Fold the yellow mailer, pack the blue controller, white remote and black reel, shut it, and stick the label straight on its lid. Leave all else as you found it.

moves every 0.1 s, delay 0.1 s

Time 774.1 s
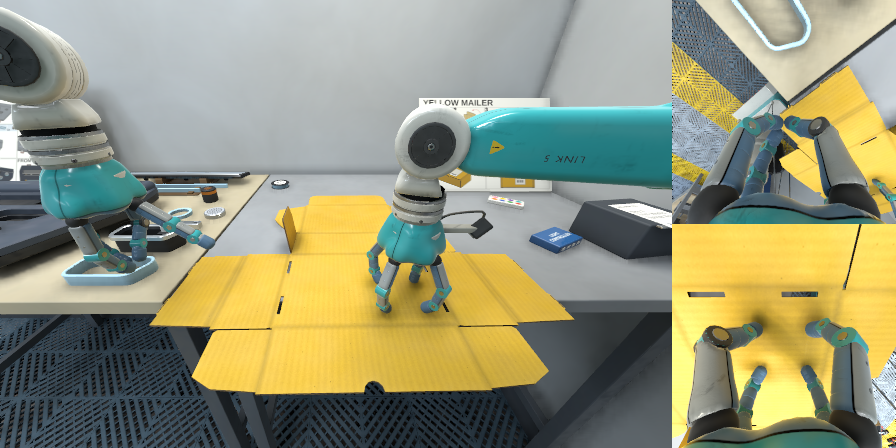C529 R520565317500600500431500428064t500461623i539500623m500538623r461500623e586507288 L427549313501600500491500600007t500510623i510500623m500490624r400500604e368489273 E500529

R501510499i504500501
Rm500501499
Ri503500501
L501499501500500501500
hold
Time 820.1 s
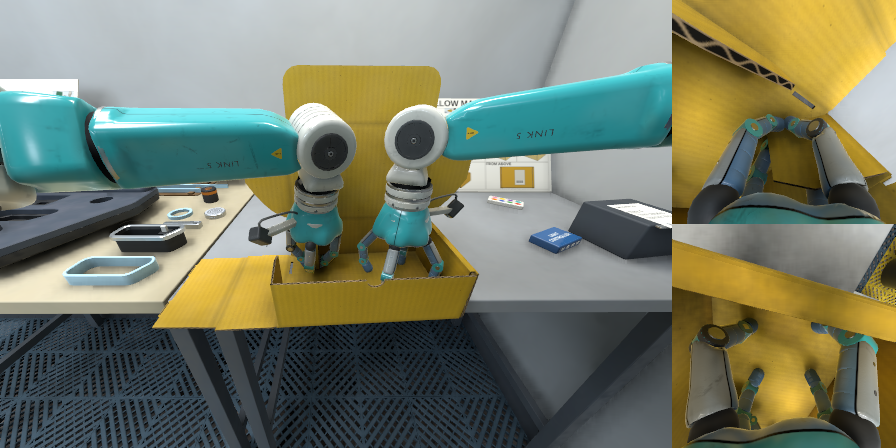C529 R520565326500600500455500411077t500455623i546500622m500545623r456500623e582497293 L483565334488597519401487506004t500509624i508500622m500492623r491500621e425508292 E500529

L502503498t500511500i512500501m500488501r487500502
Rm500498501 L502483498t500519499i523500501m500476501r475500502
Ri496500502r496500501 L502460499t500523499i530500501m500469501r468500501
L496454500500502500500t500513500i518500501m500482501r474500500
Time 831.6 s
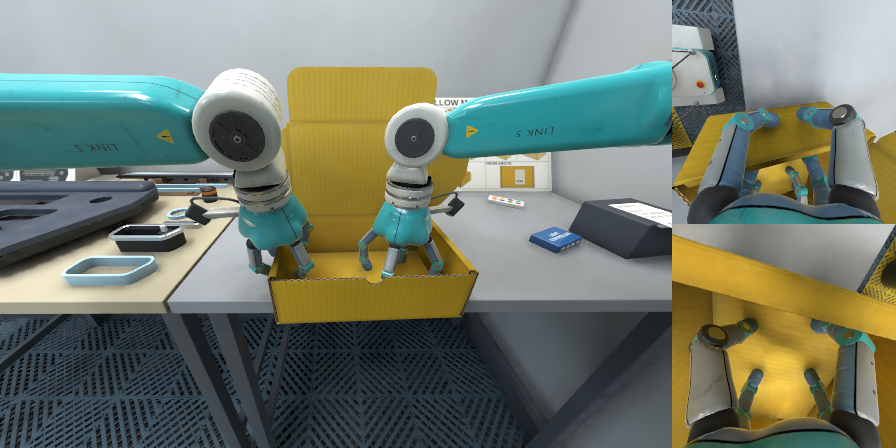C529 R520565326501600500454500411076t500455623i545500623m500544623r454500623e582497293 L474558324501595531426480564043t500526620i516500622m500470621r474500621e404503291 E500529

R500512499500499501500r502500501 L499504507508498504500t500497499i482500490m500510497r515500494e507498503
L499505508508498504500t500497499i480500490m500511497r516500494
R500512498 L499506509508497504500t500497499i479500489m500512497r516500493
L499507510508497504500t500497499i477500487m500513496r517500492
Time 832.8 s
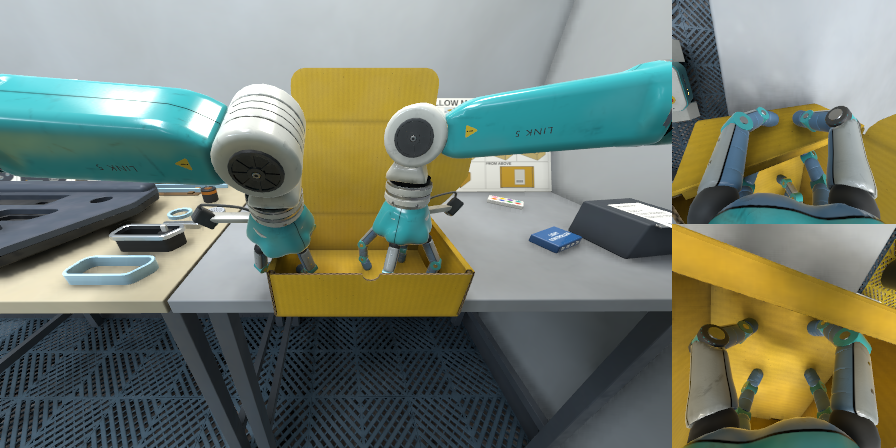C529 R520565327501600500455501411076t500455623i541500623m500545623r454500623e582497294 L475558327491588546427463557037t500521619i517500622m500471620r476500621e408502293 E500529

Ri498500501 L498508505t500497498i473500484m500517495r521500490
Ri499500501r504500500 Lt500492496i468500478m500524491r527500485
Lt500492496i467500477m500524490r528500484
Ri500500501 L498509505t500494497
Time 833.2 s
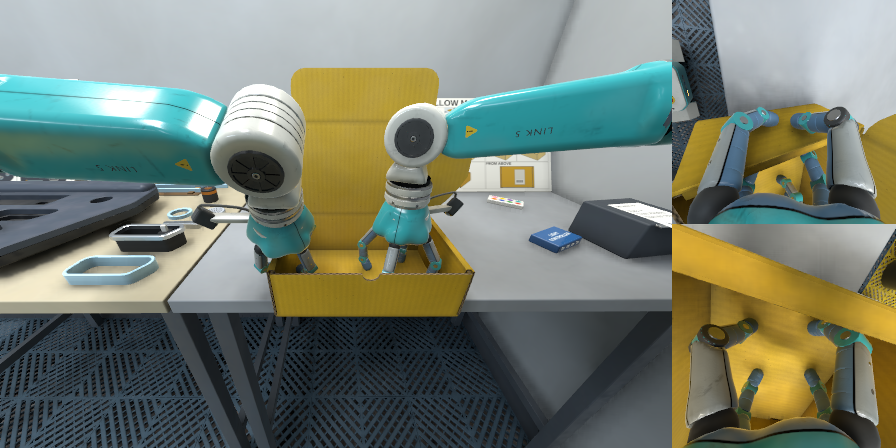C529 R520565327500600500455500410076t500455623i542500623m500545623r455500623e582497294 L475558327491588547427463557033t500518617i517500622m500471620r476500621e408502293 E500529

Rr504500500
Ri501500502 L498510505
Ri502500502r504500500
Lr527500485
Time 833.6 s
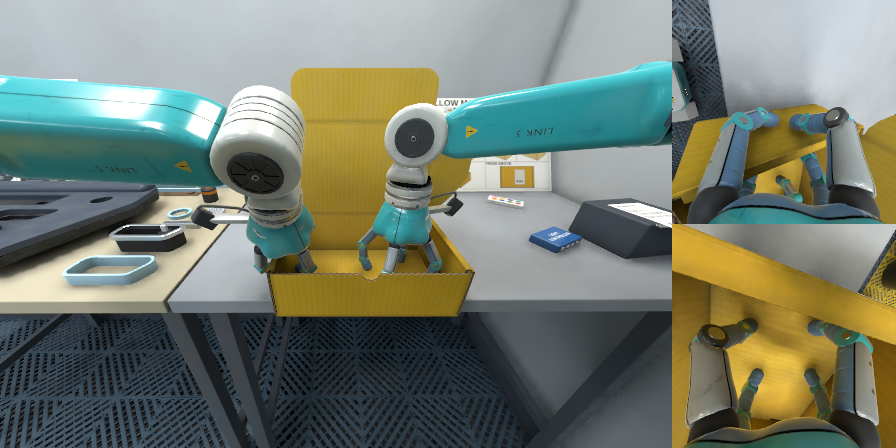C529 R520565327500600500456500410076t500455623i542500623m500545623r455500623e582497294 L475558328491588547427462557031t500517617i517500621m500473620r477500620e408502293 E500529

Ri503500502r504500500 Lt500496498
Ri504500502
hold
Ri505500502m500501501r504500500 L500500502500500500500r526500485
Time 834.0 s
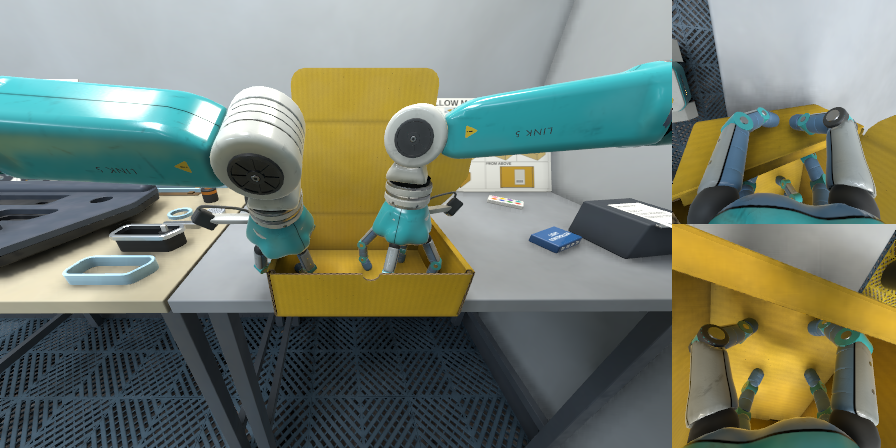C529 R520565327500600500456500410076t500455623i542500623m500545623r455500623e582497294 L474558328491588547427462557029t500517617i516500621m500475620r478500620e408502293 E500529

Ri506500502 Li468500478
Lm500517492r524500486
Ri506500502 L502500502t500496498i469500478m500513493r522500487
Lt500492497i465500476m500514493r525500486
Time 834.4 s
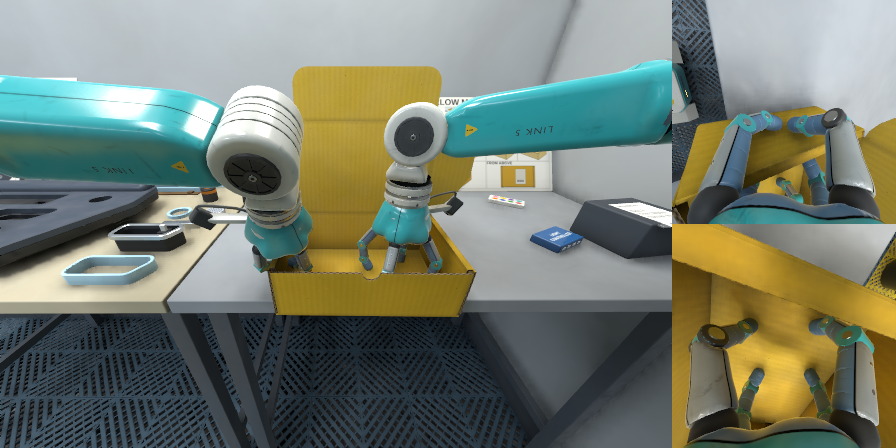C529 R520565327500600500456500410076t500455623i543500623m500545623r457500623e582497293 L474558327491588547427462557015t500514616i512500620m500486616r485500618e408502292 E500529

Ri506500502 L500499501500500500500
Ri507500502r501500500 L500500501
Rr501500501 Li465500473r525500484
Li465500472m500514491r525500483
Ri508500502r500500501 Lt500494497i468500476m500513492r523500485
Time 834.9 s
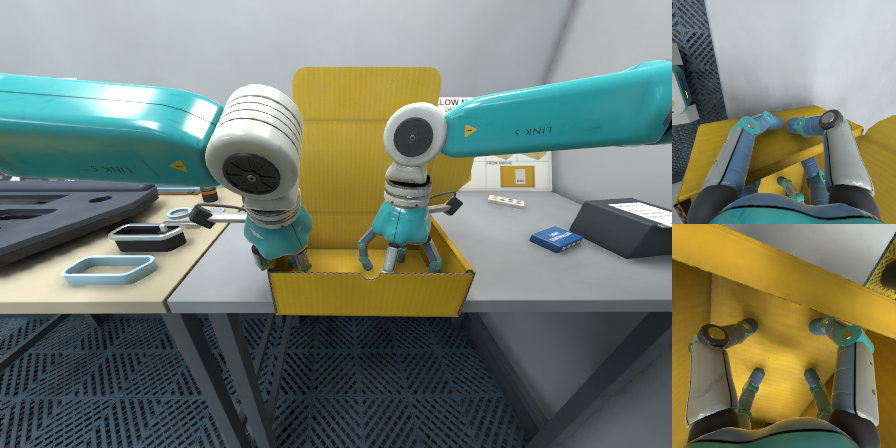C529 R519565327500600500456500410076t500455623i543500623m500544623r457500623e582497293 L474557327491587548428461558013t500512616i511500623m500486617r485500619e408502292 E500529

Lt500497499i484500492m500506497r511500495
R502513497 Lt500501500i500500501m500499500r499500500
Ri509500502 Lt500502500i501500500m500498500r498500500
Rr499500500 Lt500503500i503500499m500497500r497500500
Rm500502501 L501506502499499499500t500504500i503500499m500496500r496500500
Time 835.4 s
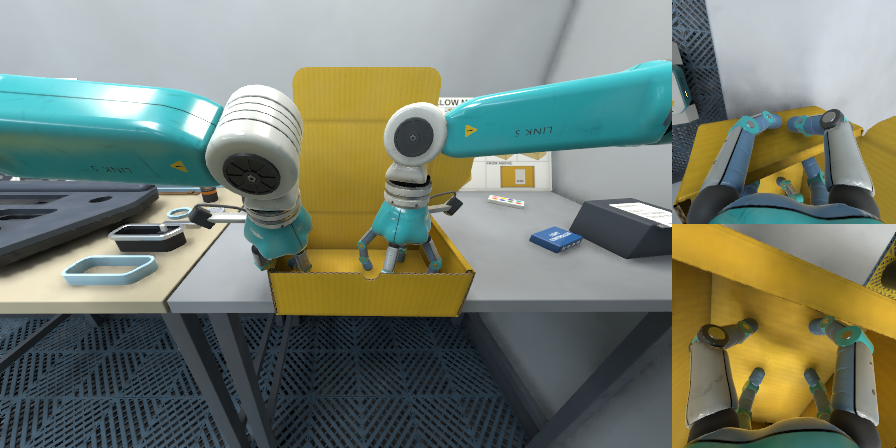C529 R519565327500600500456500410076t500455623i543500623m500544623r457500623e582497293 L474558327491588548428461557017t500515617i513500623m500484617r483500620e408502292 E500529

Ri510500502r498500501 L502513503499498499500t500510503i513500500m500489503r490500502
L502515503499498500500t500511505i520500500m500487505r487500503
L502511502t500509505m500491505r490500503
Ri511500502r497500501 L501509501t500506503i508500500m500495503
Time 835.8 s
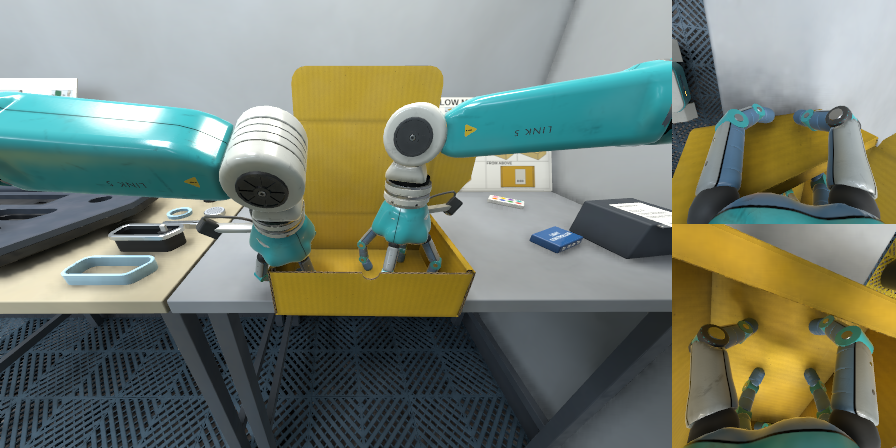C529 R519565327500600500456500410076t500455623i543500623m500544623r457500623e582497293 L474562328490588546426463556037t500525621i527500623m500474621r473500622e409504292 E500529

L500511501t500504501i501500500m500498501
Rr496500500 L500511501
Ri512500501 Lm500499500
hold
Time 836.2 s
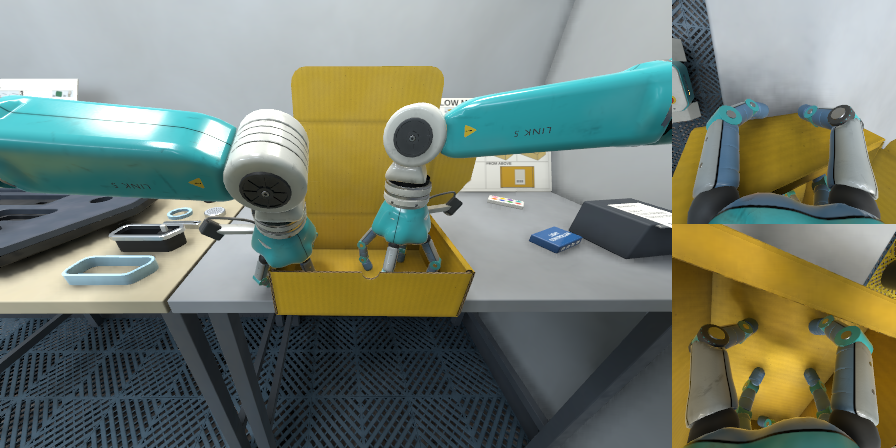C529 R519565327500600500456500410076t500455623i543500623m500544623r457500623e582497294 L475563328491589544426464557045t500529622i531500623m500471623r470500623e410505292 E500529

Rr496500500
Ri513500501r496500500
Rr496500500
Rm500503500 Lt500503500i502500500m500497500r497500500
Ri514500501 Lt500511500i511500500m500489500r489500500
L499507502t500514500i514500500m500485500r486500500
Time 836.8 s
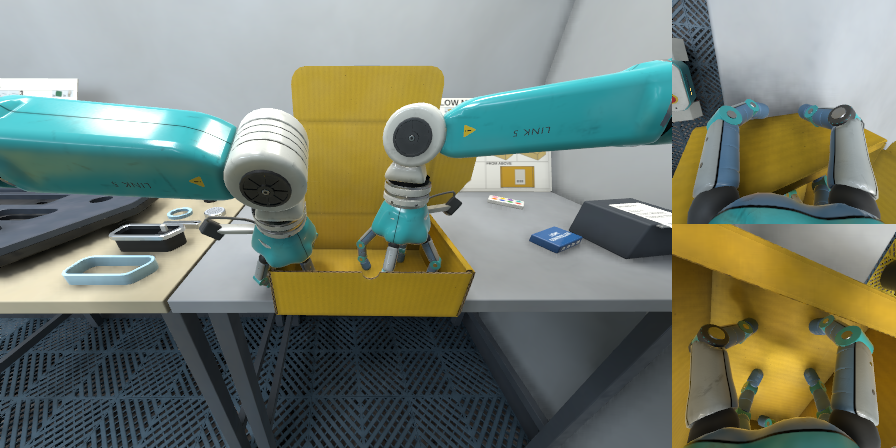C529 R519565327500600500456500410076t500455623i543500623m500544623r454500623e581497294 L475563328491590544426465558047t500530622i531500623m500470623r469500623e410505292 E500529

L499506502m500483500
Ri514500501r498500501 L500504502t500506501m500483501
Ri515500501m500503501 L500503502m500483501
Rr498500501 L500502502m500483501
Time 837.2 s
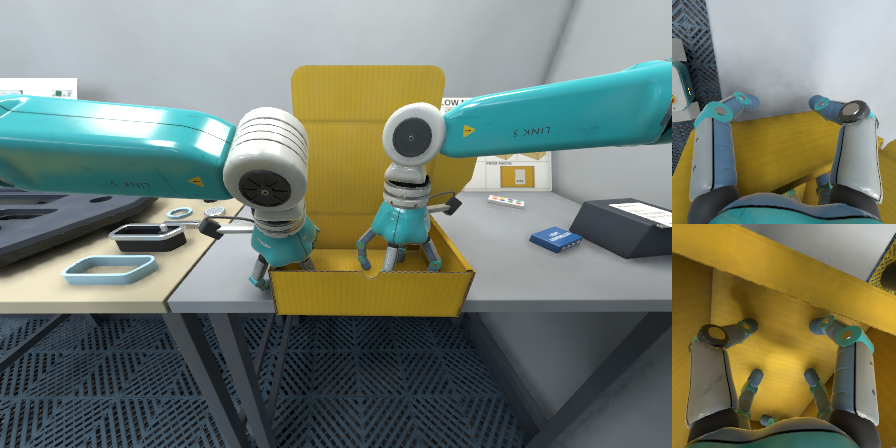C529 R519565327501600500456500410076t500455623i544500623m500545623r455500623e581497294 L475562328491589545426464557068t500544623i544500623m500463622r456500623e410504292 E500529

Rr498500501 L502492502494502499500m500482501
L505479503483506497500m500482501
L505465501476506496500m500493500
Ri515500501 L502458496474504496500m500506500
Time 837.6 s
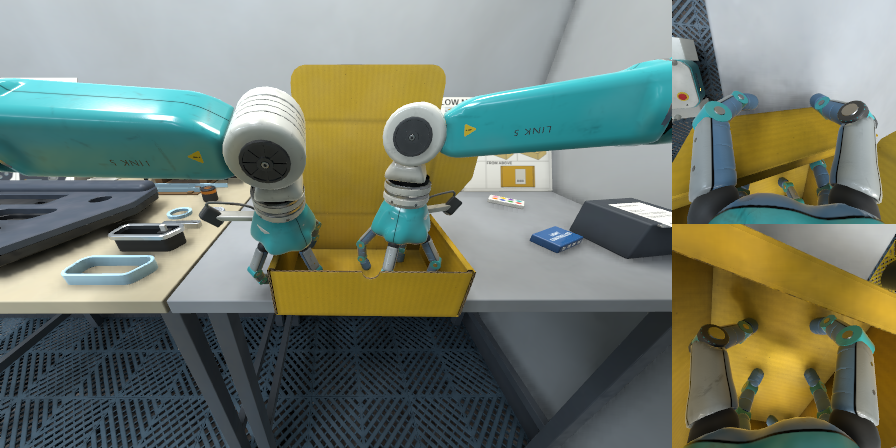C529 R519565326500600500456500410076t500455623i544500623m500545623r455500623e582497293 L476556328495595530428476565086t500545624i544500623m500446623r456500623e409499294 E500529

L499463494478503497500m500509500
L495474495485503498500m500508500
L485484497493503499500
L473489498498505500500
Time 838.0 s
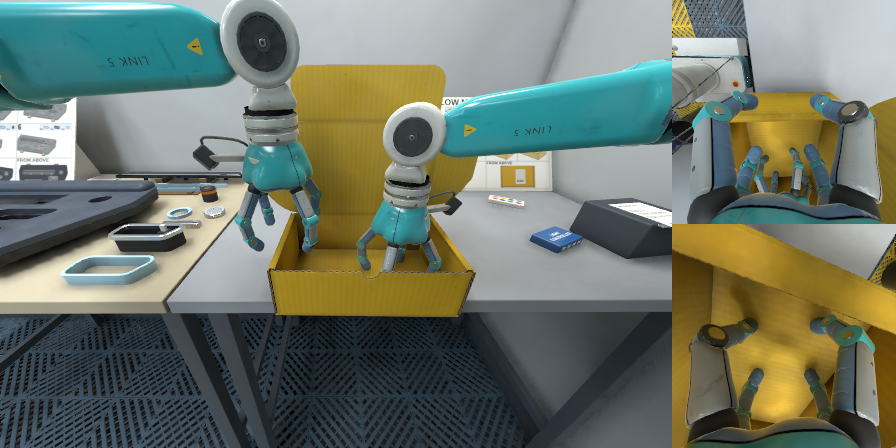C529 R519565327500600500456500410076t500455623i545500623m500545623r455500623e581497293 L475544326500600504431497572079t500545624i544500623m500453623r456500623e409494295 E500529

L459491499500507500500
Rr498500500 L449490500502508500500
L444490504503510501500
L445492509504511501500
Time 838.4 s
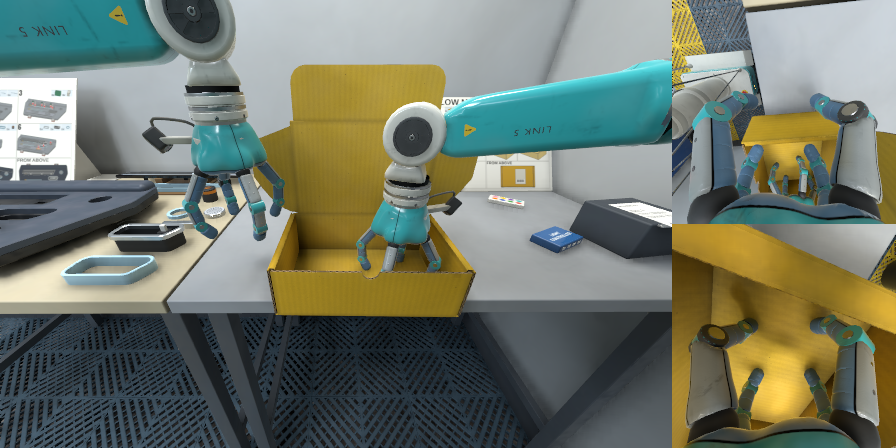C529 R519565327500600500456500410076t500455623i545500623m500545623r455500623e581497293 L459539325500600503438498578077t500545624i544500623m500455623r456500623e394491291 E500529

L447493518504511501500
Ri515500501 L449495524504511501500
L465497520503508501500
L486499509
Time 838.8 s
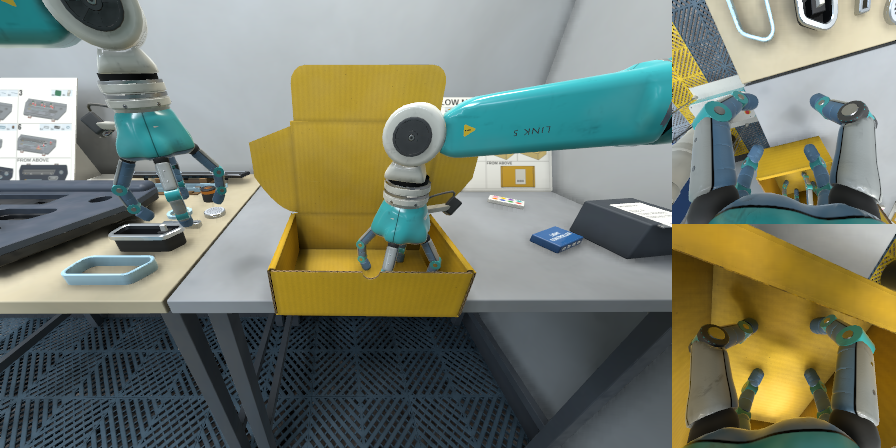C529 R519565327500600500456500410076t500455623i545500623m500545623r455500623e581497293 L435536332500600509451492587077t500545624i544500623m500455623r456500623e378486283 E500529

hold
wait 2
Ri516500501
L501499500
Rr498500501 L501499499
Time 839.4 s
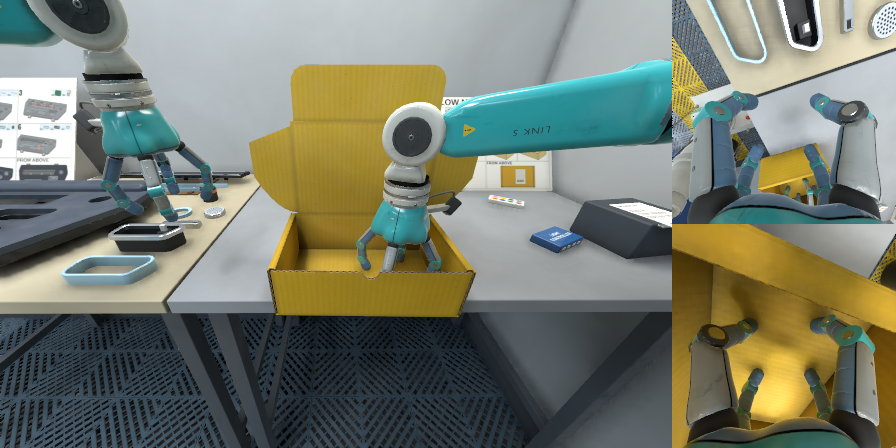C529 R519565327500600500456500410076t500455623i545500623m500545623r455500623e581497293 L432536334500599510454491588077t500545624i544500623m500455623r456500623e377486282 E500529

L501499499
hold
Rm500502500
hold
L501499500r488500500
Lr489500500
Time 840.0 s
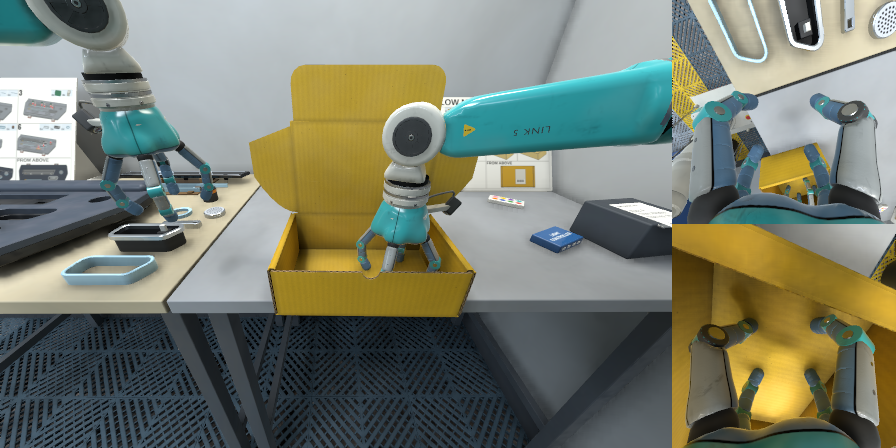C529 R519565327500600500456500410076t500455623i545500623m500545623r456500623e581497293 L432536334500599510454491588077t500545624i544500623m500455623r456500623e377486282 E500529

Lr485500498
Rr497500500 Lr485500497
Lr485500496
Lr485500496
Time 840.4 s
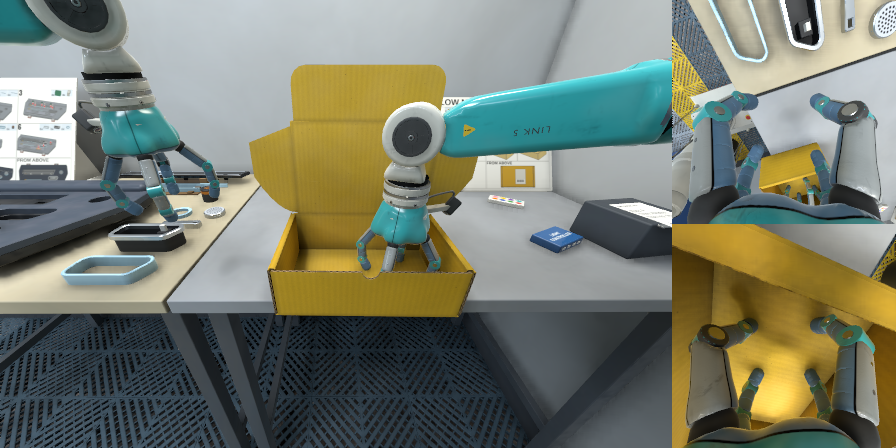C529 R519565327500600500456500410077t500455623i545500623m500545623r456500623e581497293 L432536333500599510454491588077t500545624i544500623m500455623r440500622e377486282 E500529

Rm500501501 Lr485500495
Lr488500495
Lr490500496
Lr493500497
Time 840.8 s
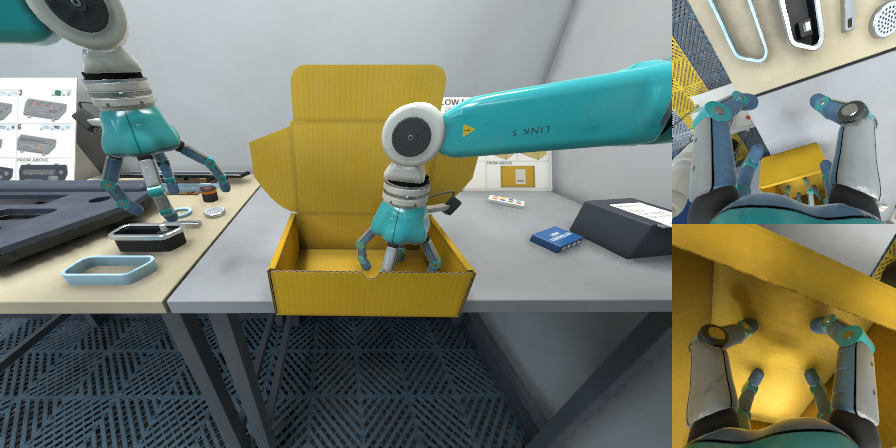C529 R519565327501600500456500410077t500455623i545500623m500545623r456500623e581497293 L432536333500599510454491588077t500545624i544500623m500455623r422500616e377486282 E500529

Rr496500501 Lr495500498
Lr495500498
Lr495500498
L501500507r495500498
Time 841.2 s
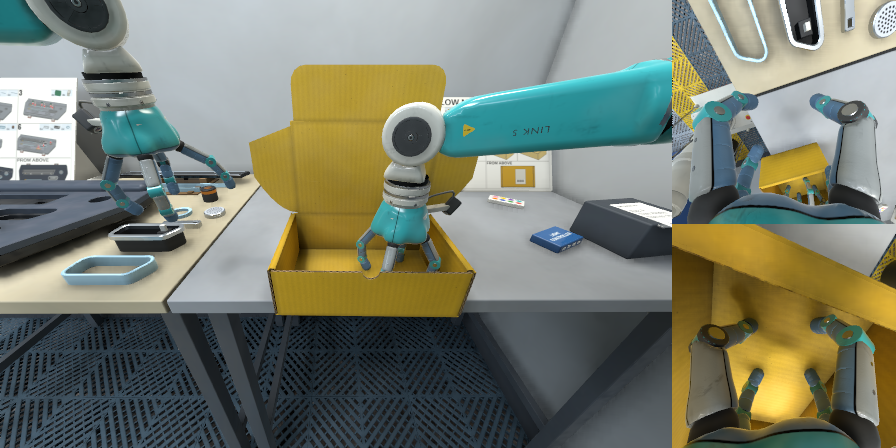C529 R519565327500600500456500410076t500455623i545500623m500545623r456500623e581497293 L432536333500599510454491588077t500545624i544500623m500455623r414500613e377486282 E500529

Rm500500501 L502499528500501500500r496500498
L504499542500502500500r496500497
Ri515500500 L508499533r496500497
L512499516501501500500
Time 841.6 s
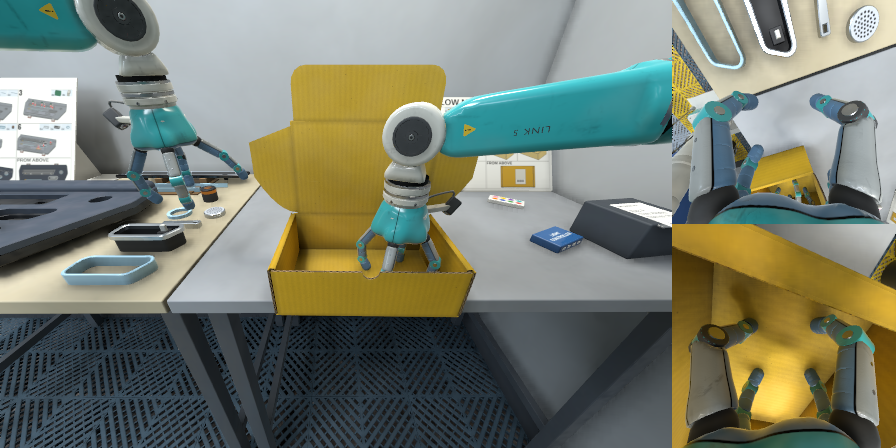C529 R519565326500600500456500410076t500455623i545500623m500545623r456500623e581497293 L433536345500600510455492589077t500545624i544500623m500455623r411500612e383486286 E500529

Rm500501500 L520499505
Rm500501500 L524499500r496500497
Rm500499500 L519499496
Rm500499500 L511499490500501500500r496500497
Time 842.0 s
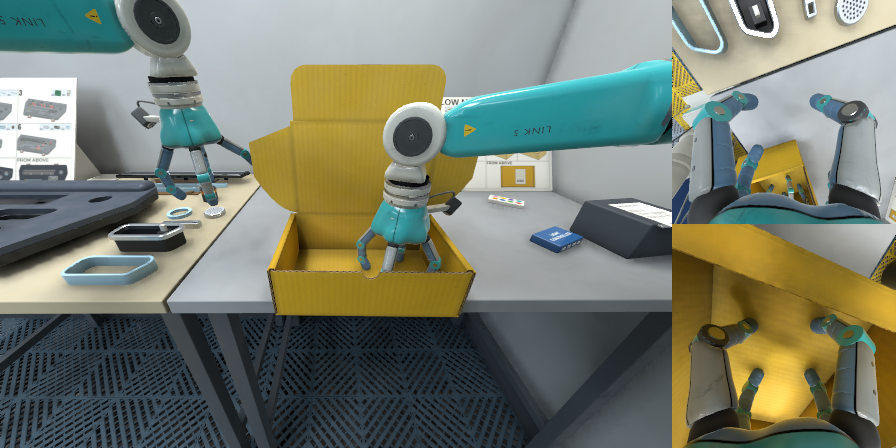C529 R519565327500600500456500410076t500455623i545500623m500545623r455500623e581497293 L441536347500599511456491589077t500545624i544500623m500455623r409500611e390486290 E500529

Ri515500501 L504499480500502500500r496500497
L502499473500504501500
L504498470500504501500r496500497
R504513497 L509498471499504500500r496500497
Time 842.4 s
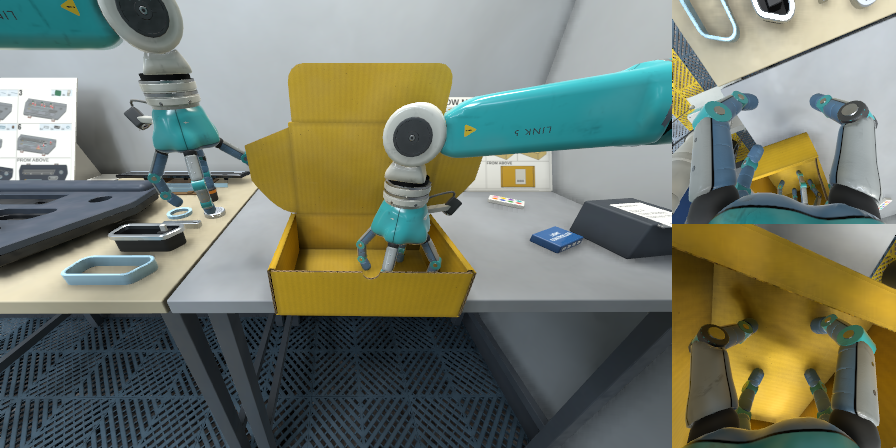C529 R519565327500600500456500410076t500455623i545500623m500545623r456500623e582497293 L443536338500599511460490591077t500545624i544500623m500455623r408500610e387486289 E500529

L518498474499504500500
L527499479r496500497
Rr495500500 L536499484500499500500
Ri514500501 L540499491500495499500
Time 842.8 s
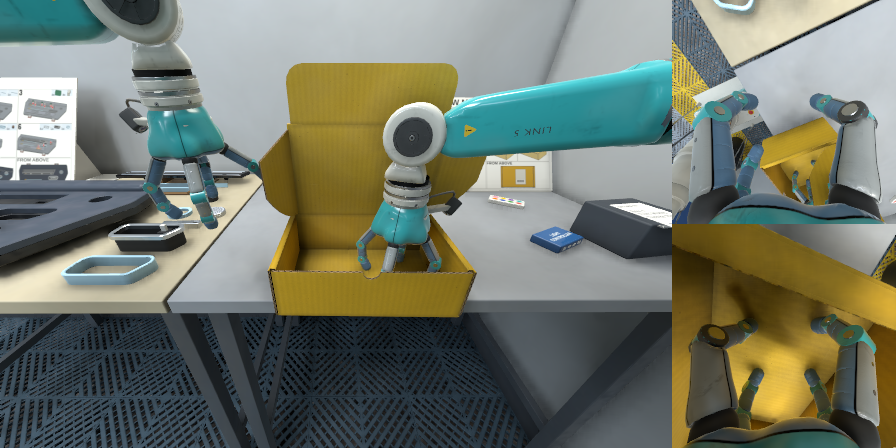C529 R519565327500600500456500410076t500455623i545500623m500545623r456500623e582497293 L451536328500599510462490592077t500545624i544500623m500455623r408500611e387487288 E500529

L541499499500491499500r494500495
L537500507500489499500r494500495
Rm500499501 L529500512500489499500
L520501517500490499500r495500495
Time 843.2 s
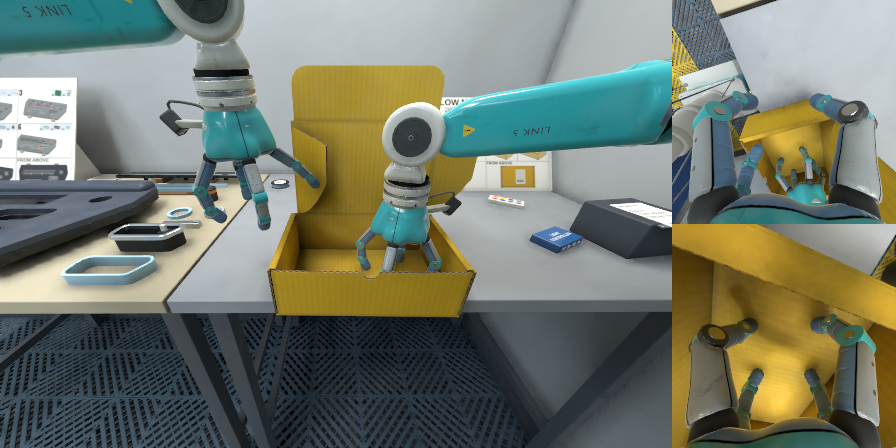C529 R519565327500600500456500410076t500455623i545500623m500545623r455500623e581497293 L468536329500599511447491585077t500545624i544500623m500455623r404500608e402489294 E500529

Rr496500501 L512501523500492499500r495500495
L508501524500494499500
L505500515r496500497
hold
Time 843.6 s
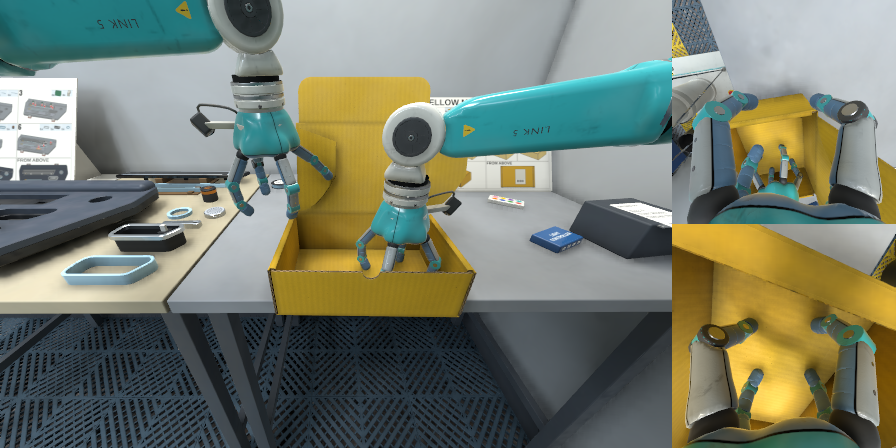C529 R519565327500600500456500410076t500455623i545500623m500545623r455500623e581497293 L472537337500599510440492580077t500545624i544500623m500455623r404500608e409489296 E500529

Ri513500502 L501499502500499500500r495500495
Lr495500495
Lr497500497
Lr498500498
Ri513500501m500499500r497500500
Lr499500499
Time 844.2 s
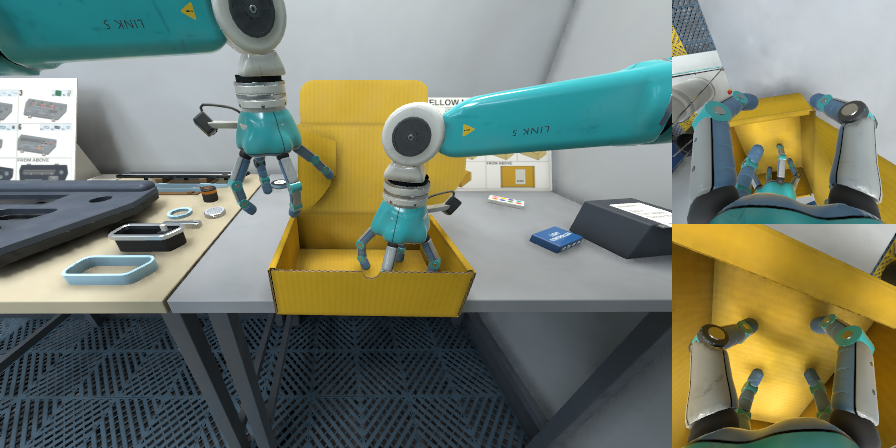C529 R519565327501600500456500410076t500455623i545500623m500545623r454500623e581497293 L472536337500599511440492580077t500545624i544500623m500455623r404500608e409489296 E500529

Rr498500500
hold
Rt500497500i516500500m500502500r495500500 L498500497500500500500r498500498
R504512497r494500500 L493499482500504501500
Ri517500500m500503500 L486498472500508501500r497500497
L477498474499510502500
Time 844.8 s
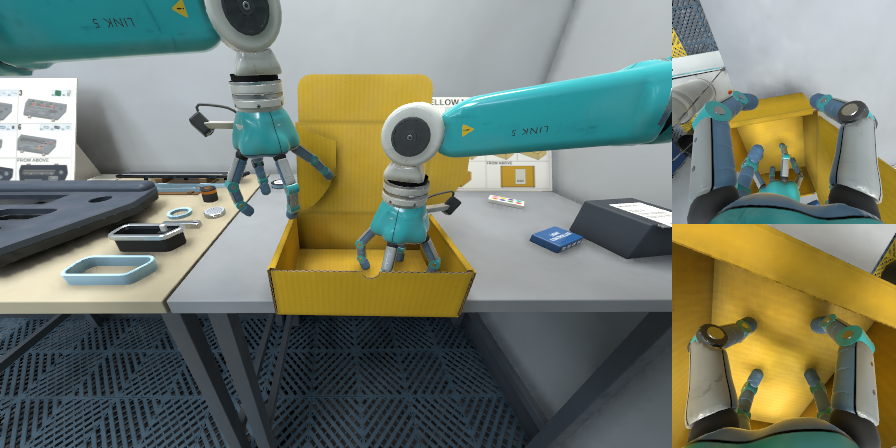C529 R519565327501600500456500410078t500453623i545500623m500545623r454500623e581497293 L471536333501599511443491581077t500545624i544500623m500455623r403500607e406489296 E500529

Ri518500500m500504501r495500501 L468499481499510502500r498500498
L457499486500508501500r497500497
R505507498i518500500m500504501 L454499486r498500498
R508492504500502501500i519500499m500505500 L466499480499497500500r499500499
